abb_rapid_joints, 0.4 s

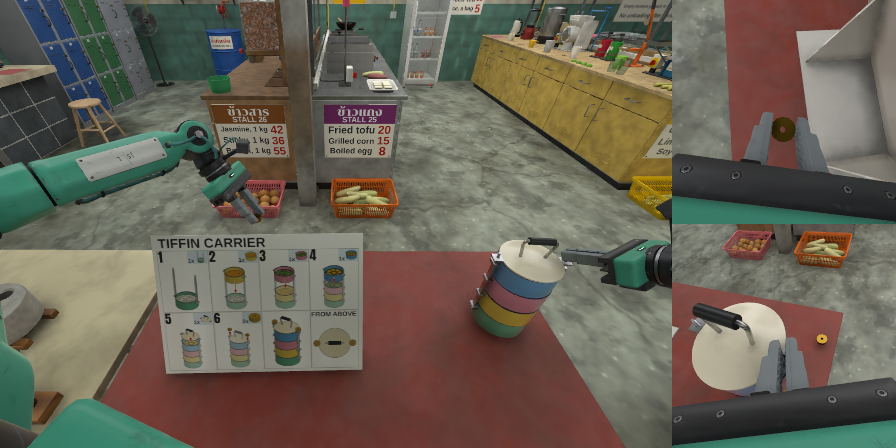R joints 62 65 -61 104 -89 41 -14, 675 -286 229, 58 58 -57, 70 -71 0, 5. L joints 92 69 -94 89 -58 75 -69, 598 393 219, 4 -54 -84, -100 -8 1, 24. Torso joints 591. Base. Camera 136 28 643, 73 25 -63, 32 -95 0
T_ROB_R: MoveAbsJ [61.6,64.8,-61.4,103.7,-89.5,40.8,-13.7], vmax, fine, tool0;
T_ROB_R: g_MoveTo 4.9;
T_ROB_L: MoveAbsJ [92.2,68.9,-93.5,89.4,-58.5,75.4,-69.3], vmax, fine, tool0;
T_ROB_L: g_MoveTo 24.2;
Set_torso [590.6];
Set_base [0.0,0.0,0.0];

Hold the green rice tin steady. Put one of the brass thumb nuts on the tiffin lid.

T_ROB_R: MoveAbsJ [61.7,64.8,-61.3,103.8,-89.5,41.0,-13.6], vmax, fine, tool0;
T_ROB_R: g_MoveTo 0.0;
T_ROB_L: MoveAbsJ [96.1,61.0,-91.7,92.0,-59.4,74.5,-57.2], vmax, fine, tool0;
T_ROB_L: g_MoveTo 0.0;
Set_torso [588.8];
